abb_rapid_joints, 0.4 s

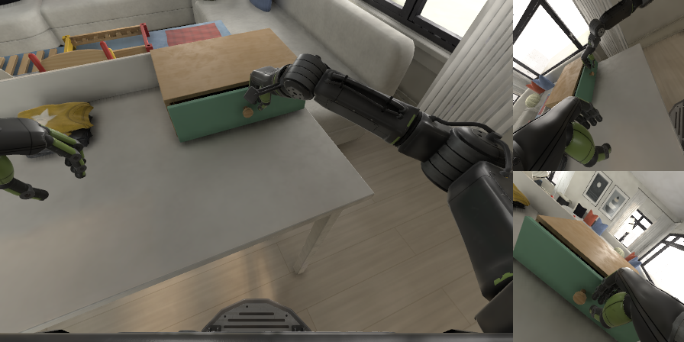R joints 71 23 -72 84 42 -53 37, 627 -5 959, 25 12 -96, 85 45 28, 8, tips 15 35 124, 21 58 125, 4 58 125, -13 59 122, -28 61 109. L joints 117 102 -94 135 106 -73 -5, 304 314 1061, 0 -1 -100, -76 65 0, 42, tips 15 -19 124, 21 -75 125, 4 -75 126, -13 -76 122, -28 -77 109. Torso joints 418. Base. Head 0 54. Camera 92 1 1378, 59 0 -81, 0 -100 0
T_ROB_R: MoveAbsJ [70.6,22.8,-71.8,84.1,41.7,-52.7,37.0], vmax, fine, tool0;
T_ROB_R: g_MoveTo 8.0;
T_ROB_R: Set_thumb [15.2,35.0,124.1];
T_ROB_R: Set_index [21.0,58.1,125.2];
T_ROB_R: Set_middle [4.1,57.9,125.2];
T_ROB_R: Set_ring [-12.5,58.6,121.8];
T_ROB_R: Set_little [-27.8,60.7,109.3];
T_ROB_L: MoveAbsJ [117.1,102.2,-94.2,134.7,106.0,-72.7,-5.3], vmax, fine, tool0;
T_ROB_L: g_MoveTo 41.7;
T_ROB_L: Set_thumb [15.0,-18.5,123.9];
T_ROB_L: Set_index [20.7,-75.0,125.1];
T_ROB_L: Set_middle [3.7,-75.5,125.6];
T_ROB_L: Set_ring [-12.8,-75.5,122.0];
T_ROB_L: Set_little [-27.9,-77.4,109.5];
Set_torso [418.4];
Set_base [0.0,0.0,0.0];
Set_head [0.0,53.9];

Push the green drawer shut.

T_ROB_R: MoveAbsJ [70.9,21.8,-71.9,81.9,43.0,-52.3,35.8], vmax, fine, tool0;
T_ROB_R: g_MoveTo 11.1;
T_ROB_R: Set_thumb [15.5,35.5,124.8];
T_ROB_R: Set_index [21.2,58.2,124.7];
T_ROB_R: Set_middle [4.0,63.6,126.8];
T_ROB_R: Set_ring [-12.6,58.4,121.8];
T_ROB_L: MoveAbsJ [117.0,102.1,-94.3,134.5,106.0,-72.7,-5.3], vmax, fine, tool0;
T_ROB_L: g_MoveTo 41.9;
T_ROB_L: Set_thumb [15.1,-18.5,123.9];
T_ROB_L: Set_index [20.7,-75.1,125.1];
T_ROB_L: Set_middle [3.7,-75.5,125.1];
T_ROB_L: Set_ring [-12.8,-75.6,122.0];
T_ROB_L: Set_little [-28.0,-77.5,109.4];
